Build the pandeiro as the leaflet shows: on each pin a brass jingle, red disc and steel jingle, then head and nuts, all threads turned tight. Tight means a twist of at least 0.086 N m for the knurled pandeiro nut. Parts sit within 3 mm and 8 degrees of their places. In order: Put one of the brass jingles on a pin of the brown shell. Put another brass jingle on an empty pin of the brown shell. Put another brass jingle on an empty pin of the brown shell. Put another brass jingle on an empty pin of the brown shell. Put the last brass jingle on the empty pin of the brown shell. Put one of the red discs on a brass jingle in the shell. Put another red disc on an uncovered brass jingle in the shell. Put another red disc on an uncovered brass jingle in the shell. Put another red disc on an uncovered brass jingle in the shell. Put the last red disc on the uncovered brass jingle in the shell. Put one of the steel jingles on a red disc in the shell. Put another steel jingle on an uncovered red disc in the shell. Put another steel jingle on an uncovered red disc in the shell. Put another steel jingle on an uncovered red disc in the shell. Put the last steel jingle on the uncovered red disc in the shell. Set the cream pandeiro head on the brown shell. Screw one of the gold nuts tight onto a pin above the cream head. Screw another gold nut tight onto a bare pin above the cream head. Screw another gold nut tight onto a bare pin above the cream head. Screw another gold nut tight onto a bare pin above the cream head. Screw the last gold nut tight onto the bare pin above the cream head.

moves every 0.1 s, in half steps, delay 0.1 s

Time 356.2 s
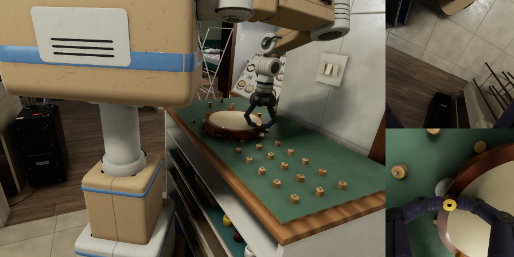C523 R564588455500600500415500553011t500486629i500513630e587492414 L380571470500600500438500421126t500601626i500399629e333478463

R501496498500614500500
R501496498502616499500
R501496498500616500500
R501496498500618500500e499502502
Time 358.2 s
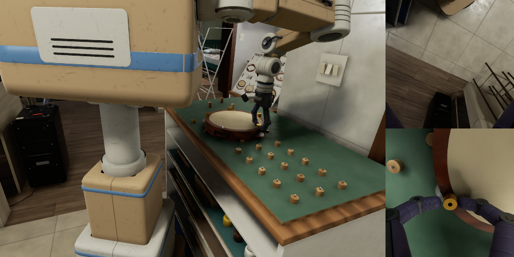C523 R564587455500600500471500596021t500480630i500518631e587493413 L380571470500600500438500421126t500601626i500399629e333478463

R499498496500382500500
R499498498499384498500e498488509
R498496499501380498500
R498496501500384500500
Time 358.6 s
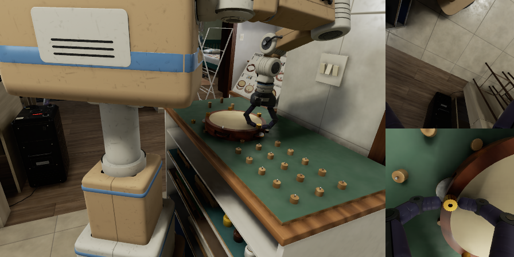C523 R564588455500600500410500543022t500480630i500519631e587491414 L380571470500600500438500421126t500601626i500399629e333479463

R499498498500382500500
R499498498500382500500
R499496498500384500500
R499496498499384498500e497492509
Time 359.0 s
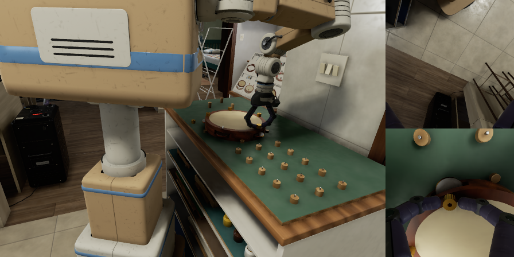C523 R564588455500600500407500462022t500480630i500519631e587490414 L380571470500600500438500421126t500601626i500399629e333479463

R499498498499382498500
R499498498500382500500
R499498496500382500500
R499496498502384499500e498490507
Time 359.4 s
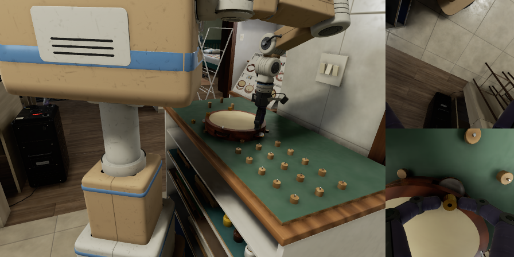C523 R564588455500600500464500407022t500480630i500519631e587489415 L380571470500600500438500421126t500601626i500399629e333478463

R499496498502382499500
R499496498500382500500
R497498497500384500500
R498498499500384500500
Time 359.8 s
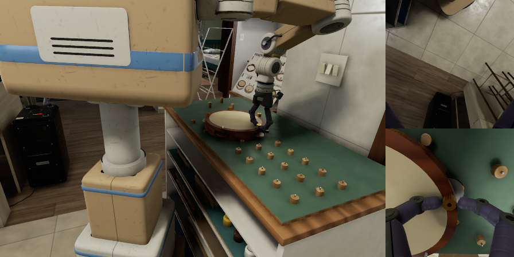C523 R564588455500600500545500411022t500480630i500519631e587487416 L380571470500600500438500421126t500601626i500399629e333478463

R499496498499382498500e495490512
R499496498499382498500
R499496498500382500500
R499498496500384500500
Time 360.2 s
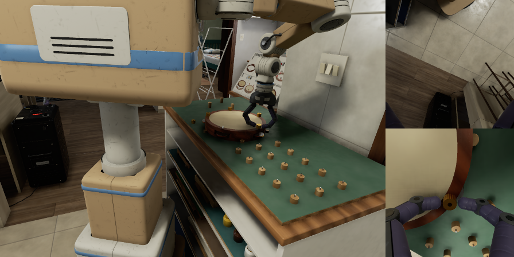C523 R564587455500600500598500482022t500480630i500519631e586485417 L380571470500600500438500421126t500601626i500399629e333478463

R499498496500390500500e497490509
R499498498500430500500
R499496498500470500500
hold
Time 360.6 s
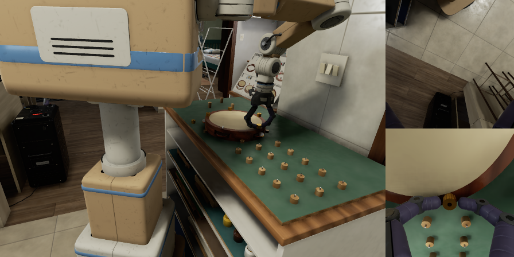C523 R564588455500600500594500534022t500480630i500519631e586484418 L380571470500600500438500421126t500601626i500399629e333478463

R499498498
Rt500506501i500495500
R499498498500504500500
R499498496500506500500t500505500i500495500
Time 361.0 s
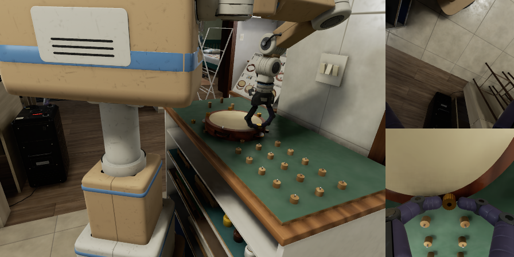C523 R564588455500600500594500534017t500483630i500517631e586484418 L380571470500600500438500421126t500601626i500399629e333478463

R499498496500510500500t500499499i500499499
R499498498500518500500t500506495i500489493
R499498498500554500500t500513492i500479486
R499496498500590500500t500515490i500477484
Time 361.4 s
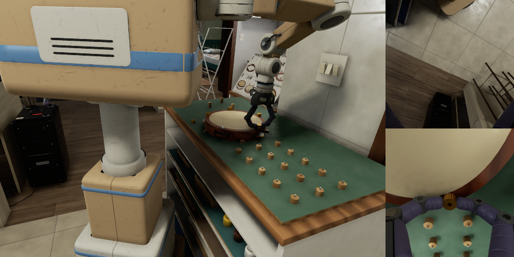C523 R564588455500600500597500523012t500485629i500514630e586484418 L380571470500600500438500421126t500601626i500399629e333478463

R499496498500610500500i500477484
R499496498500616500500t500516489i500475481
R499496498500618500500e500504500
R499496498502618499500t500518489i500473481
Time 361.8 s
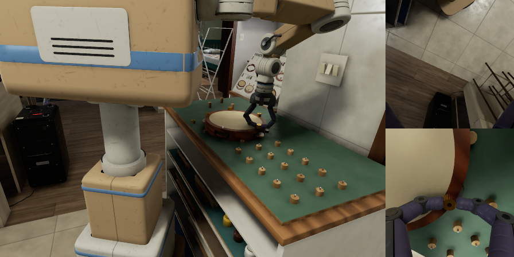C523 R564588455500600500586500449012t500485629i500514630e586486417 L380571470500600500438500421126t500601626i500399629e333478463

R499496498502614499500
R499496498500618500500
R501496498500618500500
R501498498500618500500e499504502
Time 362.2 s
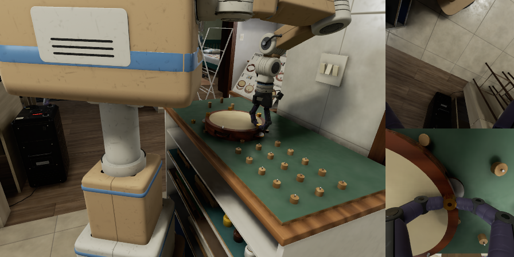C523 R564588455500600500522500402011t500486630i500514631e587488416 L380571470500600500438500421126t500601626i500399629e333478463

R501498498500616500500
R501498498500618500500
R501498496500616500500
R501498496500616500500
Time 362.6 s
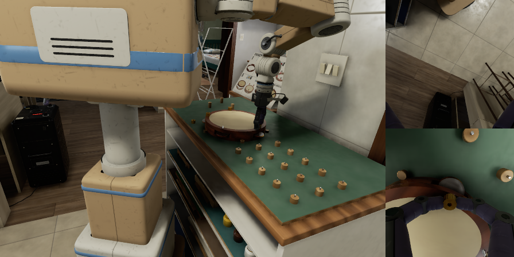C523 R564588455500600500444500417011t500486630i500514631e587489415 L380571470500600500438500421126t500601626i500399629e333478463

R501498496500616500500
R501496496500616500500e499502502
R501496496500616500500
R501498496500618500500
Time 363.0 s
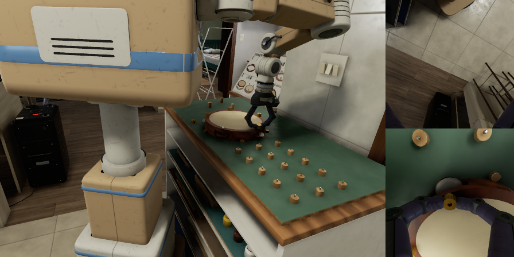C523 R564588455500600500401500485011t500486630i500514631e587490415 L380571470500600500438500421126t500601626i500399629e333478463

R499498496500616500500
R499496496500618500500
R499496496500614500500
R499498496500614500500e499504502
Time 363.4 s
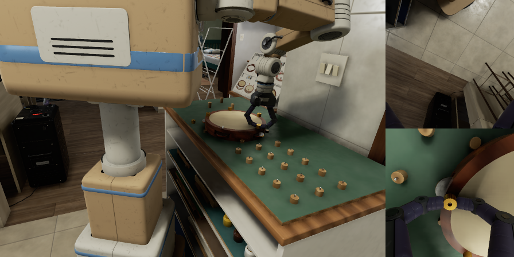C523 R564588455500600500421500562011t500486630i500514631e587492414 L380571470500600500438500421126t500601626i500399629e333478463

R499498496500616500500
R499496496500616500500
R499496496500616500500t500517488i500472479
R499498496500616500500e497502505
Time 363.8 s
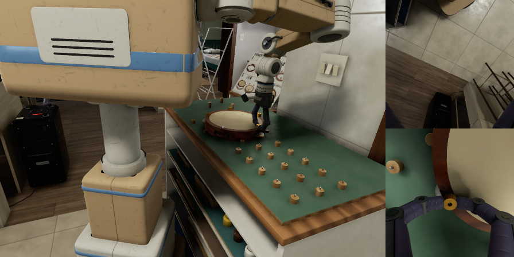C523 R564588455500600500492500600011t500486630i500514631e587493413 L380571470500600500438500421126t500601626i500399629e333478463

R499496496500614500500
R499496498500608500500
R499496498500572500500
hold
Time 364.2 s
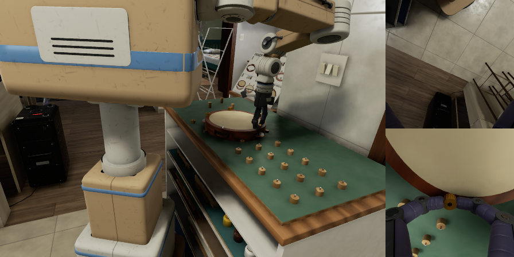C523 R564588455500600500563500577011t500486630i500514631e587494413 L380571470500600500438500421126t500601626i500399629e333478463

hold
hold
R499496498500498500500t500509495i500484491
R499496498500488500500t500501500i500499500
R499496496500450500500t500498500i500502500
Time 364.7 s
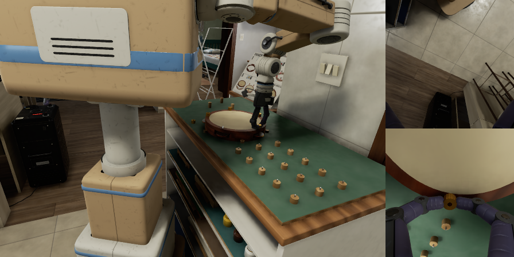C523 R564588455500600500567500575011t500486630i500514631e587494413 L380571470500600500438500421126t500601626i500399629e333478463

R499498498500410500500t500496500i500504500
R499498498500388500500t500495499i500504499
R498498499500384500500i500504499e498490509
R498496499500384500500i500502500
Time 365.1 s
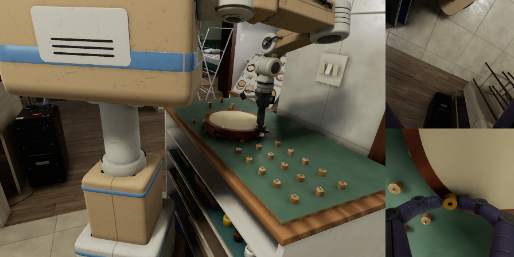C523 R564588454500600500510500599021t500481630i500518631e587494413 L380571470500600500438500421126t500601626i500399629e333478463

R499496498500384500500
R499498498500384500500
R499498498500384500500i500499500
R498498499500382500500t500501500
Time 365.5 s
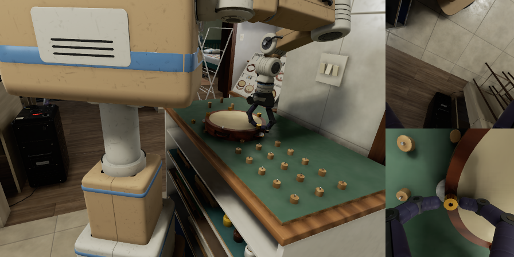C523 R564588455500600500427500569023t500480630i500520631e587492414 L380571470500600500438500421126t500601626i500399629e333478463

R499496498500382500500e498492507
R499496498500384500500
R499496498500382500500
R498498499500384500500
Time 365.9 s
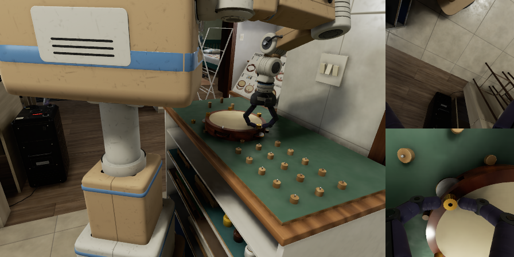C523 R564588454500600500400500503022t500481630i500519631e587491414 L380571470500600500438500421126t500601626i500399629e333478463

R499498498502384499500e498492507
R499498498502384499500
R499496496500382500500
R499496498500380500500
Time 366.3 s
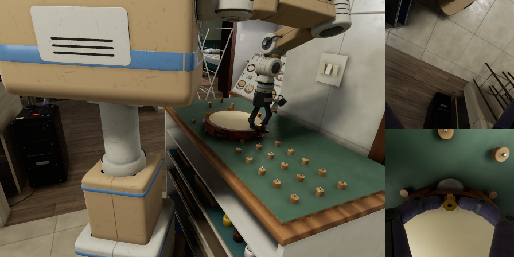C523 R564588455500600500437500422022t500481630i500519631e587489415 L380571470500600500438500421126t500601626i500399629e333478463

R499498498500382500500
R499498498502382499500e497492509
R498496499502384499500
R499496496500380500500
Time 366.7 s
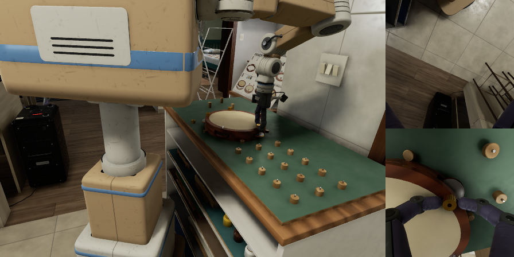C523 R564588455500600500505500400022t500481630i500519631e587488415 L380571470500600500438500421126t500601626i500399629e333478463

R499498498500382500500
R499498498500384500500e498490507
R499498498502382499500
R499496498502384499500
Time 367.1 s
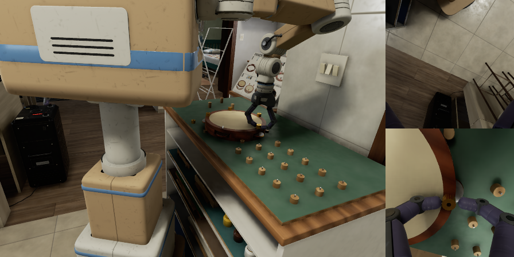C523 R564588454500600500577500436022t500481630i500519631e587487416 L380571470500600500438500421126t500601626i500399629e333478463

R499496498500384500500
R498496499500384500500e497488509
R499498498500388500500
R499498498500426500500
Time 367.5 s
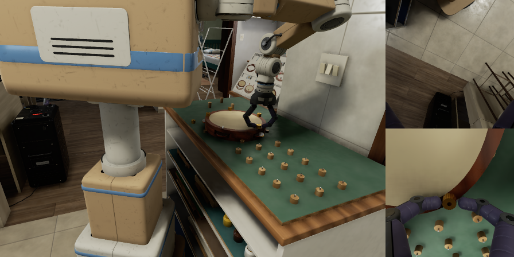C523 R564588455500600500599500513022t500481630i500519631e586485417 L380571470500600500438500421126t500601626i500399629e333478463

hold
hold
hold
R498496499502502499500t500504501i500495500
R498494499502504499500
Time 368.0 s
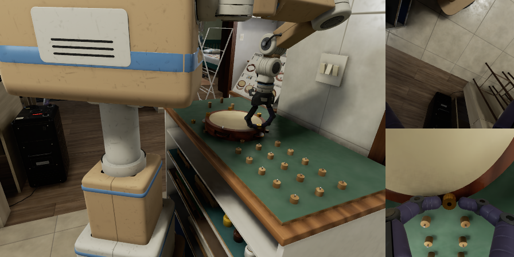C523 R564588455500600500594500534021t500481630i500519631e586484418 L380571470500600500438500421126t500601626i500399629e333478463

R498496499500510500500t500504500i500495500
R499496498500520500500t500499499i500499499
R499498498500554500500t500506495i500488493
R499498496500590500500t500513491i500479485
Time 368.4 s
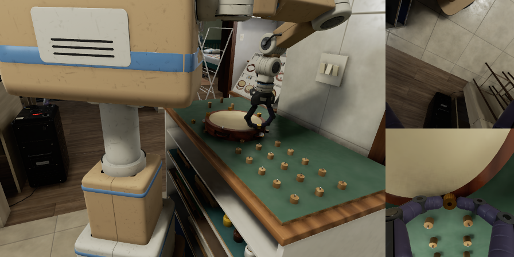C523 R564587455500600500597500523015t500483630i500515631e586484417 L380571470500600500438500421126t500601626i500399629e333478463

R499496496500610500500t500517489i500474481
R499496496500616500500e500504500
R499496498500618500500t500517489i500474481
R499496498500618500500
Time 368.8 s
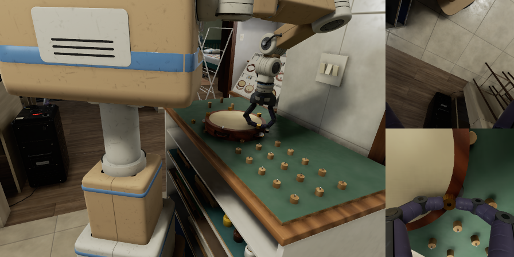C523 R564588455500600500581500441011t500485629i500513630e587486417 L380571470500600500438500421126t500601626i500399629e333478463

R499496498500618500500
R499496498502616499500
R499496498500618500500e499504502
R499496498500616500500
